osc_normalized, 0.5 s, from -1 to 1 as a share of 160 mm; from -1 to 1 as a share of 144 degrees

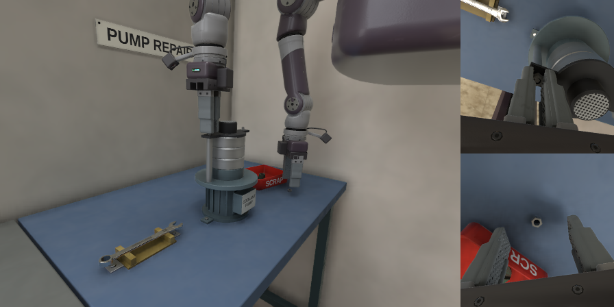R 312 -220 42, 1 0 -100, -64 77 0, 66. L 386 73 216, -1 0 -100, 19 -98 0, 11. Base. Camera 56 447 276, 58 -79 -23, -80 -60 3

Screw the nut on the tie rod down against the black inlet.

[0.001, 0.002, 0.000, 0.000, 0.000, 0.000, -0.41, -0.007, 0.003, 0.001, 0.003, -0.003, 0.437, 0.44, 0.000, 0.000, 0.000]
